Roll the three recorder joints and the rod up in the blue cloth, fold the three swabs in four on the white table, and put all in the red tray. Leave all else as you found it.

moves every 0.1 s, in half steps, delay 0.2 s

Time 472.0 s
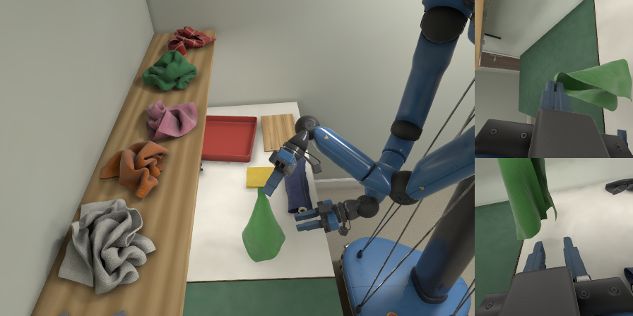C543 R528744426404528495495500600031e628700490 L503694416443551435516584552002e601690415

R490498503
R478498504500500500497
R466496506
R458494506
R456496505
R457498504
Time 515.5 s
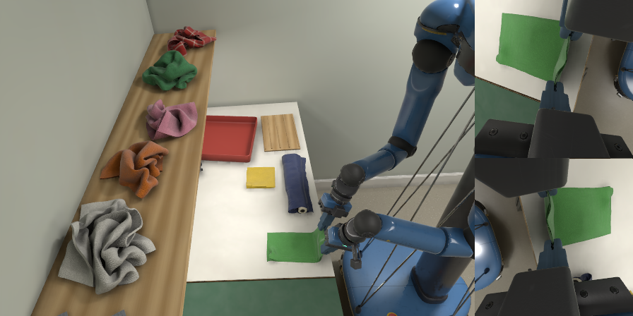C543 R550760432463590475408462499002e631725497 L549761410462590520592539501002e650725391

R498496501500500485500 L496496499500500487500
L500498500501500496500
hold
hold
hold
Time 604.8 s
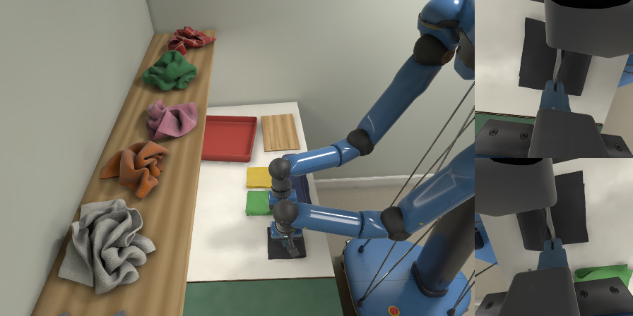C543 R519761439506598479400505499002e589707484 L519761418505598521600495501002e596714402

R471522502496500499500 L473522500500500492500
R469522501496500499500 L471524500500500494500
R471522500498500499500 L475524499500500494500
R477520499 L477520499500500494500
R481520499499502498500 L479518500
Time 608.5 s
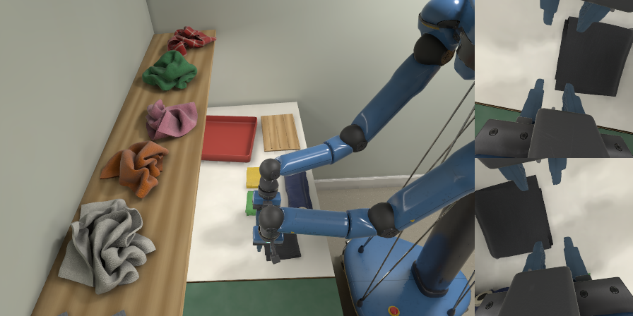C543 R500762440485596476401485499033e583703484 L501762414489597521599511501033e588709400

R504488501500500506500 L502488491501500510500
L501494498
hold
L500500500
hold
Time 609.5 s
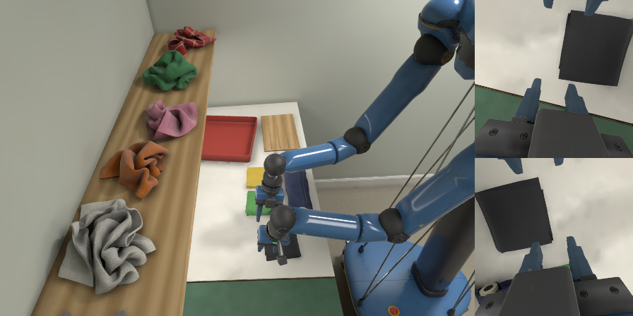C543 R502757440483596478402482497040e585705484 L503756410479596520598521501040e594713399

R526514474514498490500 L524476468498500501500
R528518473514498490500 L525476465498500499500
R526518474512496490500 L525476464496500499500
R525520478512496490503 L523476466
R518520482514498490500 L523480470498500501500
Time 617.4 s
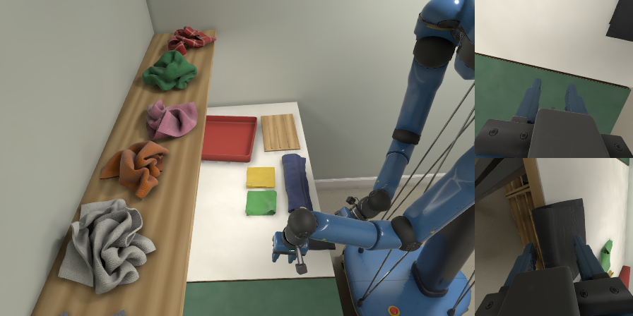C543 R555777435424563485436423499060e641725511 L514746394479597514598521502040e600716395

R501470502500500500485
R502484499
R504500501500500500470
R508506500
R511508501500500500477
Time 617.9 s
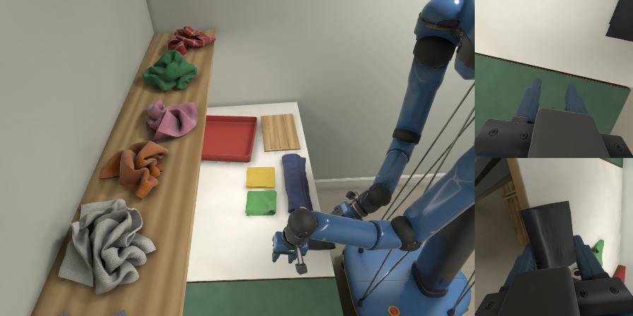C543 R555770435424564485436423499056e642725512 L514746394479597514598521502040e600716395

R511508501
R508506500500500500490
R508506500
R508506500500500500495
R506506500
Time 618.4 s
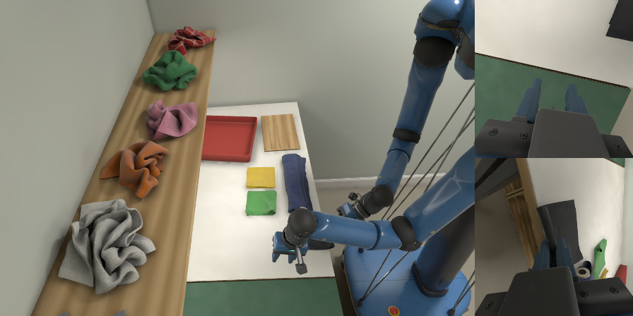C543 R557772435424564485436423499007e642725513 L514746394479597514598521502040e600716395

R506506500
hold
hold
hold
hold
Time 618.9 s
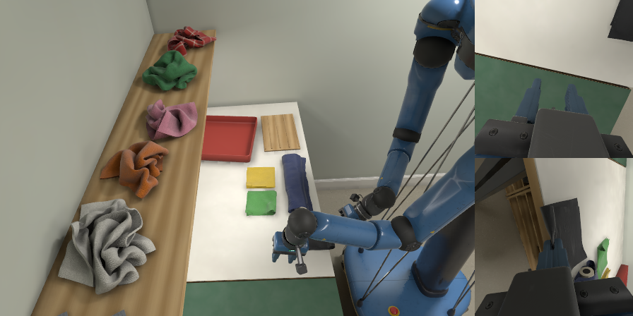C543 R559773435424564485436423499004e642725514 L514746394479597514598521502040e600716395

hold
R498492501502502499500
R494482502
R489470499502502499500
R485460500
R482456501502502501500
R480456502502504501500
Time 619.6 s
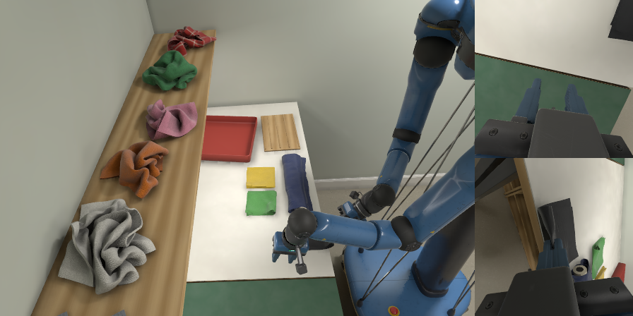C543 R557768435424564486435424499004e642725513 L514746394479597514598521502040e600716395

R480456502502506501500
R478456504502506499500
R474452505502506499500
R473452508502506501500
R472454510502506501500
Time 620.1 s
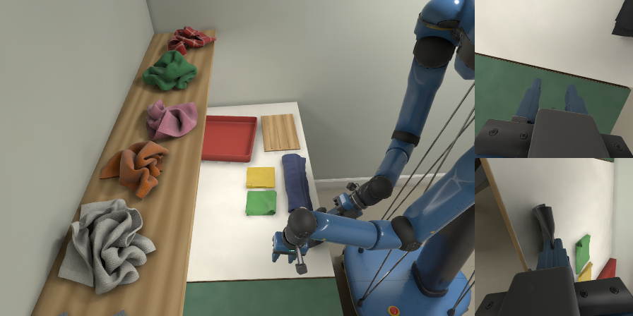C543 R551756436424564491435424500004e640725509 L514746394479597514598521502040e600716395

R468456512502506501500
R469460513502506499500
R469464515502506499500
R470472519502506501500
R471476523502506501500
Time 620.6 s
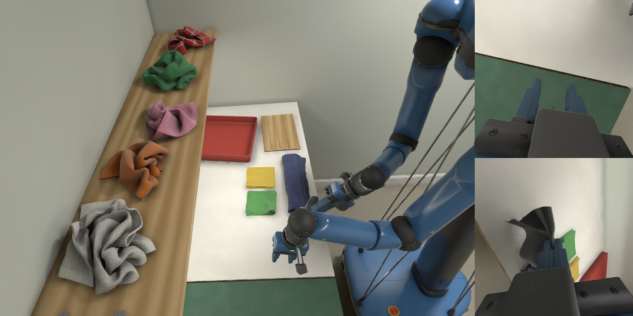C543 R543744440424565496435424502004e636725504 L514746394479597514598521502040e600716395

R474478531502506499500
R471480538 L501500502500500500505
R471482544501504502500 L504500505498500501500
R470482548502506501500 L509500508496500501510
R472482552502506499500 L512500513
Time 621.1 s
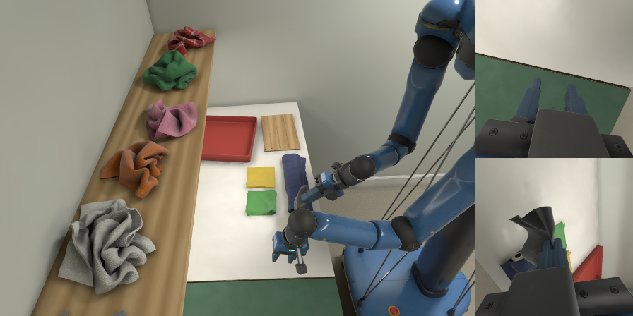C543 R535738448424565501436424504004e633725502 L514746394479597514598521502040e600716395

R472484554502506499500 L516502518496498501510
R472486554 L522502525
R470488555502504501500 L527502529496500501505
R473490556502506501500 L530504533
R472492554501506502500 L532504537496500499505
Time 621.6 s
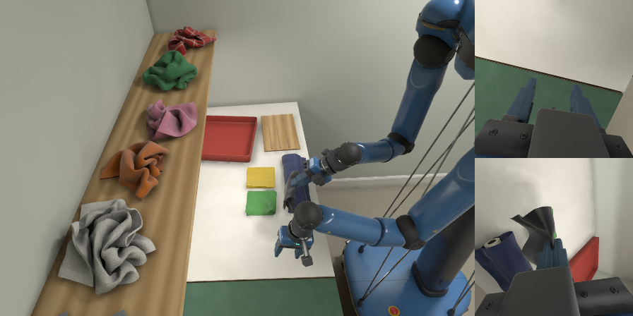C543 R527734463424565505436424506004e632725503 L518746399478597510598522502059e605718397

R470496555500504500500 L534504538
R469496559 L535506540498498501506
R467496566 L535506542496498501500
R466496568501502502500 L535504542496500501505
R465496571 L537504539496500501500
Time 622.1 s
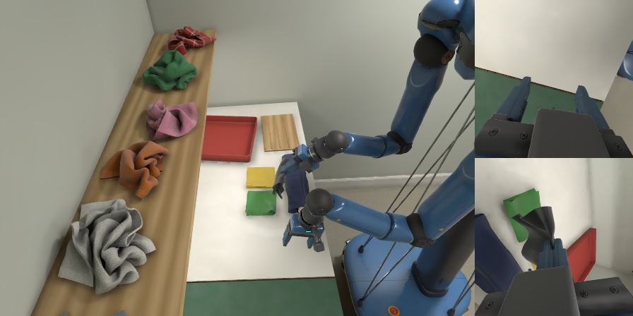C543 R518732479424564508436424507004e631725504 L528748409477597507597522502071e613721401

R467498572500502500500 L534504536498498501505
R468498570 L529504533498498501500
R469498565500502500500 L528504531496500499505
R473498556 L522502527
R478498546500502500500 L519502522498500501505
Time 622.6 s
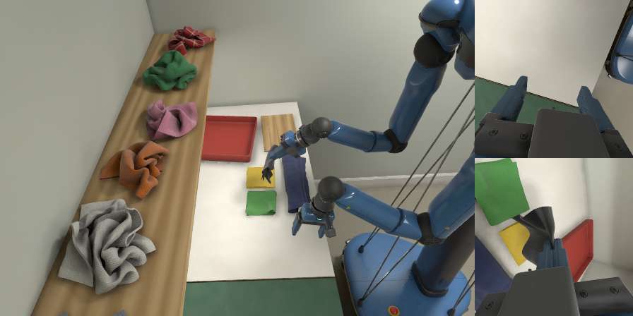C543 R509732499424564509436423508004e627725505 L537749419476597503597524502085e622724403

R485498534 L515502514496500501500
R492498521502502499500 L509500510
R497498509
L500500500500498500500
R500500500 L500500500
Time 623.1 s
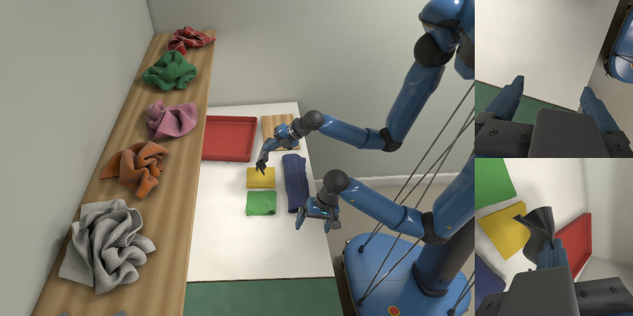C543 R504732509424564511436424509004e623724506 L541749424476597500597524501090e625724404

hold
hold
B503495500
B508487500
B514477500
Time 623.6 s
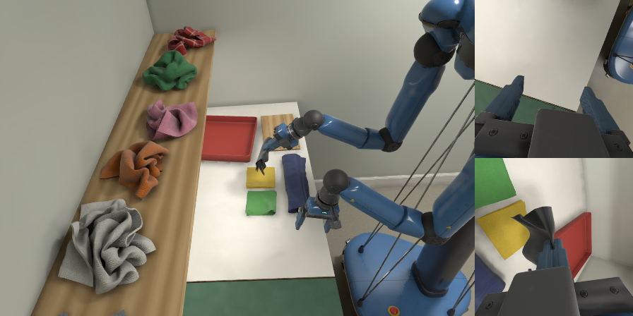C543 R504732509424564511436424509004e623724506 L541749424476597500597524502090e625724404

B519468500
B524460500
R497504505498500501500 B528454501
R499500502 B530449501
B532447500
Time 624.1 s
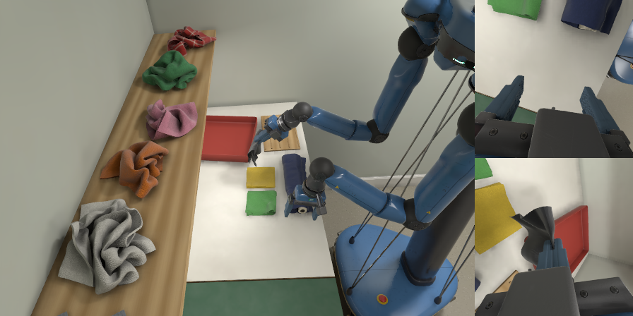C543 R494732525424564511436423509004e614724520 L531749440476597500597524502090e617724417

B533445500
B533445500
B532446501
B531449501
B528454500
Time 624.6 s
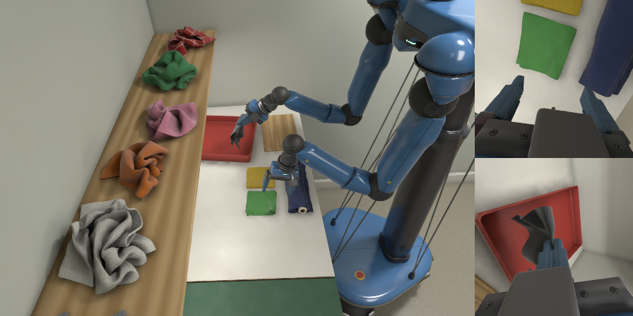C543 R475732555424564510436423509004e596724549 L512749470476597500597524502090e598724447

B524460500
B519467500
B514475500
B509485500
B504494500
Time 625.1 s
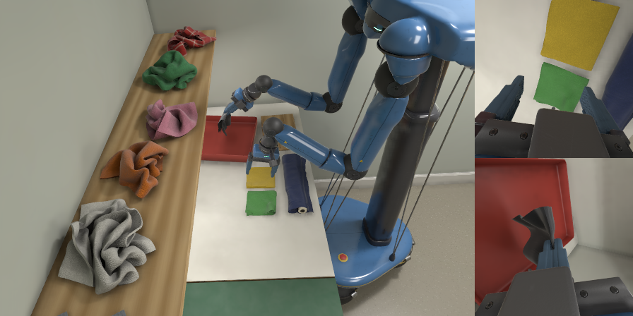C543 R460732578424564510436424509004e579724576 L497749494476597499597524502090e582724473

hold
hold
hold
hold
hold
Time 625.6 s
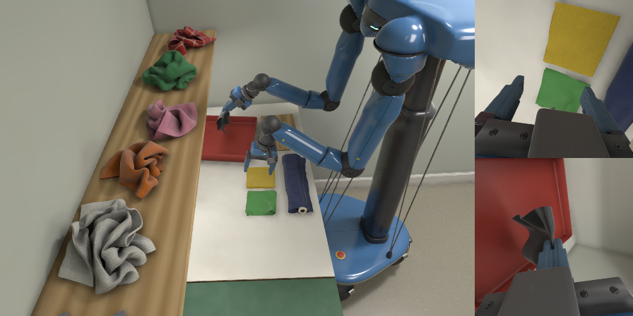C543 R460731579424564510436423509004e578724577 L497749494476597500597524502090e581724475

hold
hold
hold
hold
hold
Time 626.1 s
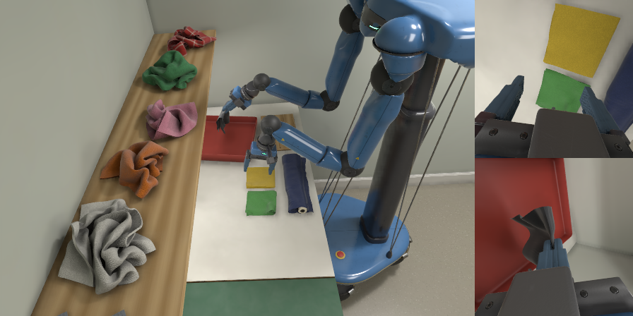C543 R460732580424564510436423509004e578724577 L496749495476597500597524502090e581724475

R491502505
R482502509
R469502515
R454504522
R441508528
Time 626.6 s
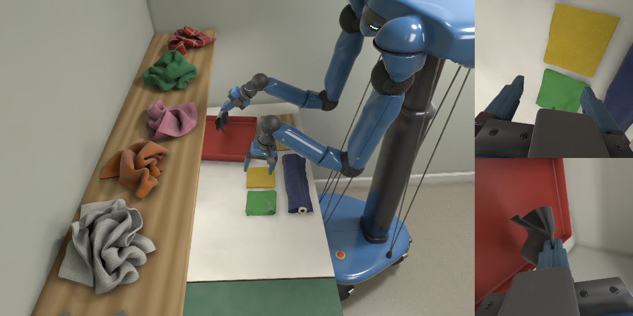C543 R457732581424564510436423509004e577724578 L496749495476597500597524502090e581724475

R434510530
R427510534
R423512537
R423512537
R425512535
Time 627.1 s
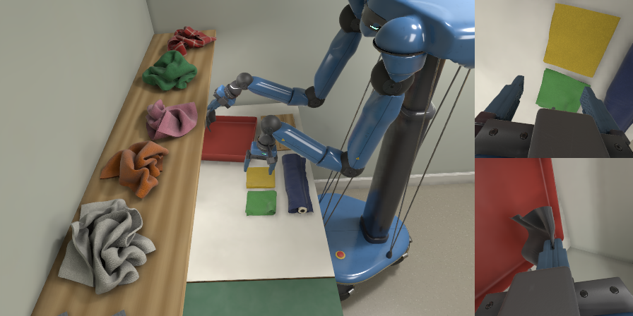C543 R439735589424564510436423509004e562720579 L496749495476597500597524502090e581724475

R428514532
R433514528
R442514523
R451514519
R460516514
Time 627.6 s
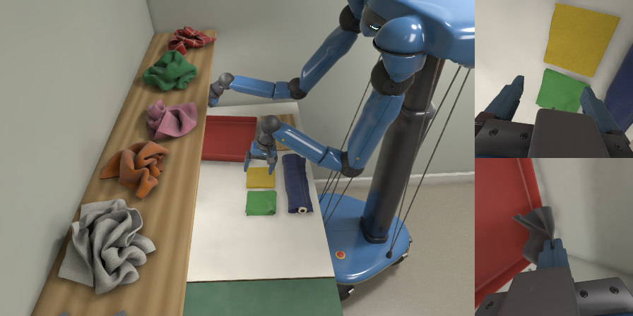C543 R419739598424564510436423509004e544711583 L496749495476597500597524502090e581724475

R467518510
R471522507
R474522505
R481520506
R488520503
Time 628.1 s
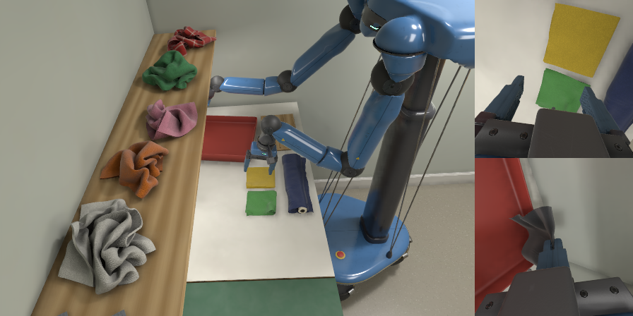C543 R408744602424564510436423509004e533702586 L496749495476597500597524502090e581724475

R502516499
R514512498
R522512498
R526512496
R528514496
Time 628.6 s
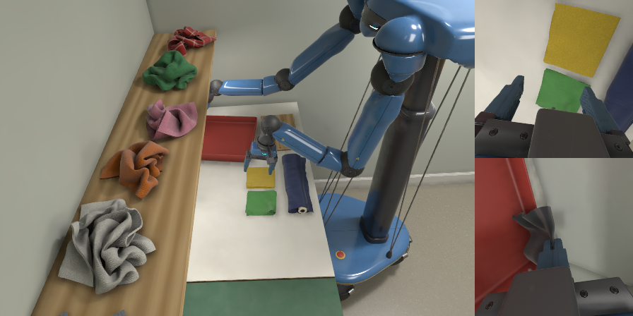C543 R408749602424564510436423509004e531700586 L496749495476597500597524502090e581724475

R526514496
R526514496
R526516496499500498500
R526520496
R526518496
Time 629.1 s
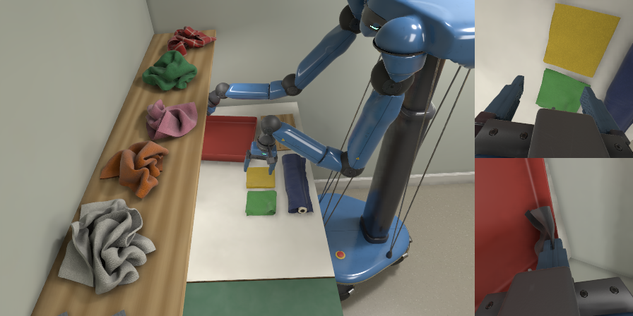C543 R416754601424565510436424509004e540707585 L496749495476597500597524502090e581724475

R526520496
R524520497499500498500
R524524497
R526526496
R526528496
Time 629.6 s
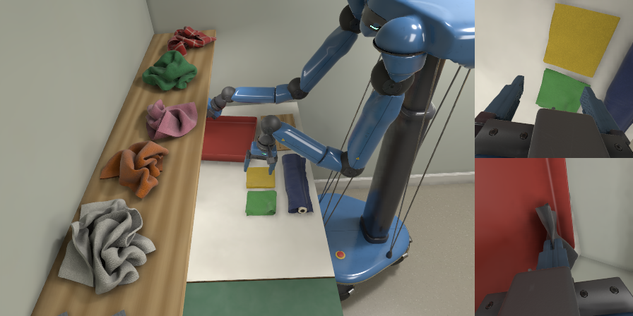C543 R422759600425566510435424509004e545711584 L496749495476597500597524502090e581724475

R526530496501500498500
R524528497
R520526498
R514520498
R510514499499500498500
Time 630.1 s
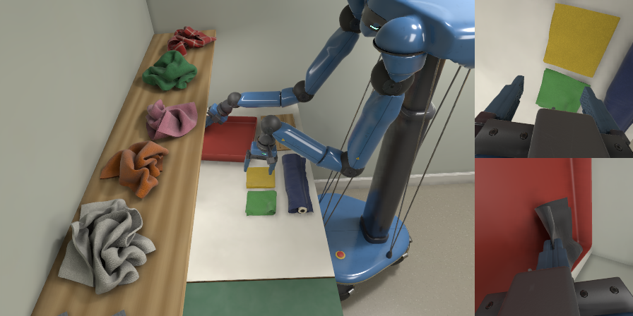C543 R429767599426566510434425509004e551715583 L496749495476597500597524502090e581724475

hold
R502502499
hold
hold
R499498498500496500500
R499498496500490500500
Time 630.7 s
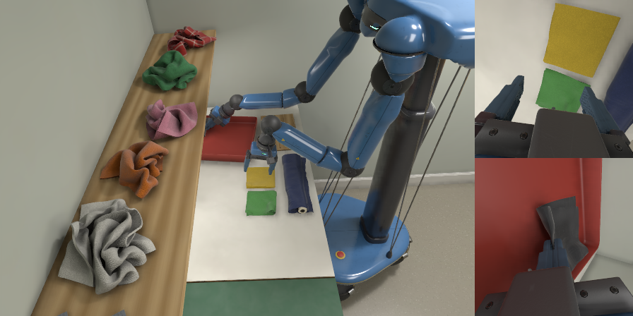C543 R431770599427567510434426509004e552715583 L496749495476597500597524502090e581724475

R498498494500488500500
R500500492498488501500
R497500490498488501500
R497500490500488500500
R494500493
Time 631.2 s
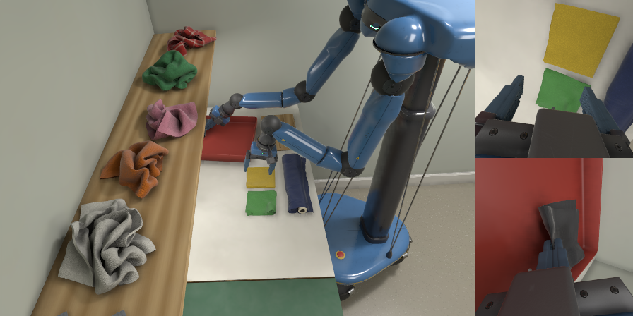C543 R431770597426567504433426504004e552715584 L496749495476597500597524502090e581724475

R493502496
R491502497
R491502497
R493502498
R496502499
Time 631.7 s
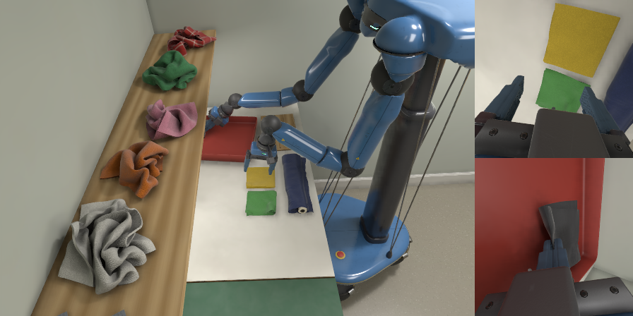C543 R429770596426567500433426500004e550714585 L496749495476597500597524502090e581724475

hold
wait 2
R500500500500500500510
R500500500500500500504
R500500500500500500506
hold
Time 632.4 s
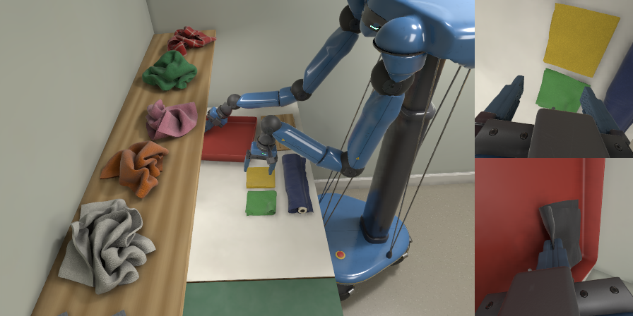C543 R428771596426567500433426500004e549713585 L496749495476597500597524502090e581724475

hold
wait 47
R500500500500500500504
hold
hold
hold
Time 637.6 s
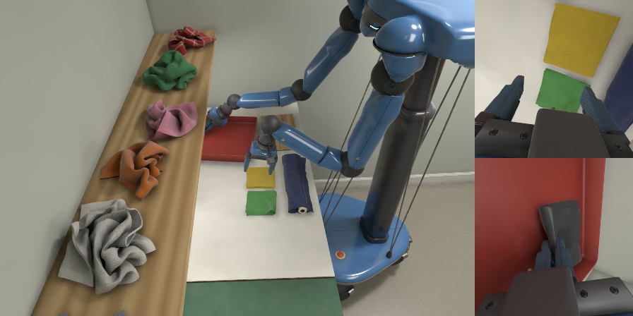C543 R428771596426567500433426500010e548713585 L496749495476597500597524502090e581724475

R502500499
R508500500
R515498500
R521498500
R527500500
R527498500
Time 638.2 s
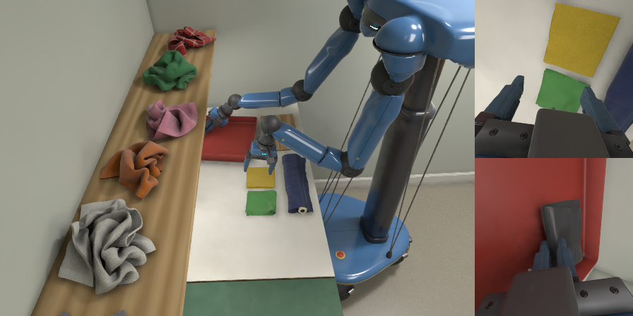C543 R429771596426567500433426500014e550714584 L496749495476597500597524502090e581724475

R527494500
R529490500
R529482498
R527474498
R526466496499502498506
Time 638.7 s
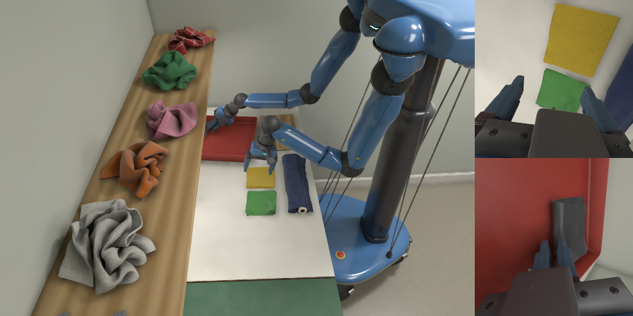C543 R437770595426567500433426500014e559718584 L496749495476597500597524502090e581724475

R523462493500506494500
R521458487499510490511
R520454484499512488500
R519460486500512487505
R513470488500512487500
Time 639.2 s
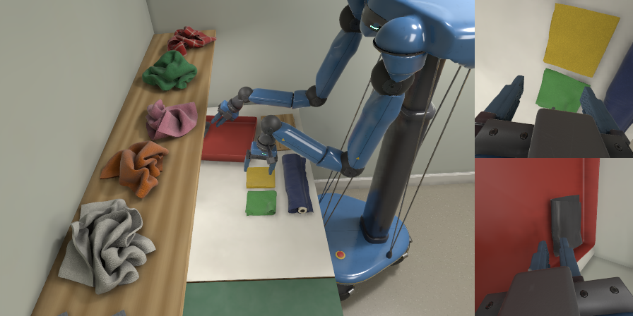C543 R444760594429570503430429503025e565721582 L496749495476597500597524502090e581724475

R506480492499510490500
hold
hold
hold
hold
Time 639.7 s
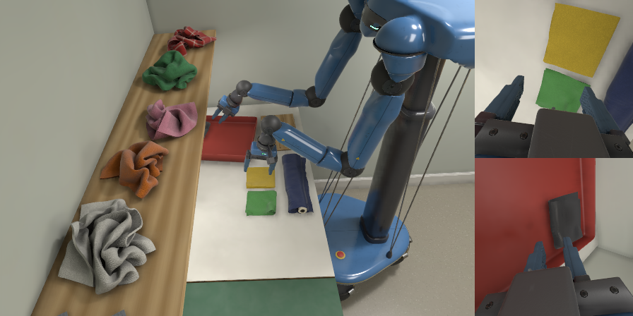C543 R447753591436577509424436510030e563720580 L496749495476597500597524502090e581724475

R507498496498496494505 L502500499
R516498489495494491509 L504500499
R527496479495492489500 L507500496
R540498472495492489513 L509500495
R550496464495492489500 L511500495
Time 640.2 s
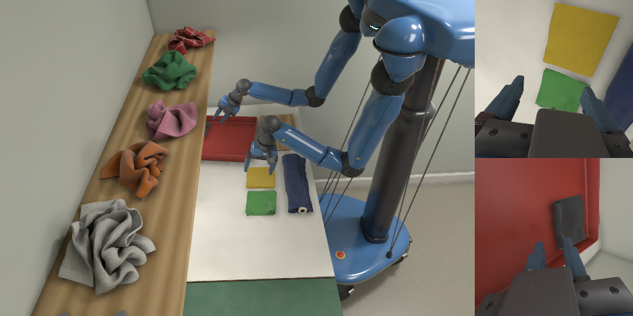C543 R449753589440580505421439509037e563720580 L497749495476597500597524502090e581724475

R558496458495492489504 L512500492
R565496452494490487500 L514500492
R570498448494490487504 L516502491
R574496447495492489500 L517502493
R575496444495492489505 L517502493
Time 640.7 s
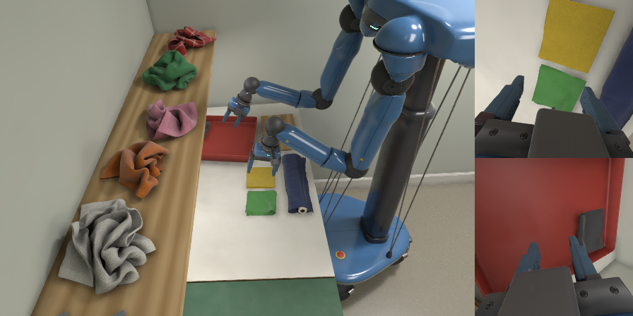C543 R467752576450586495414450505051e573723578 L501750493476597500597524502090e585725473

R575498444494492487500 L519504492499502498500
R573498445494492487504 L522504491
R568498449495492489500 L527506492499500496500
R564500450495492489505 L533508492501500496500
R563502452494494487500 L537510491501500496500
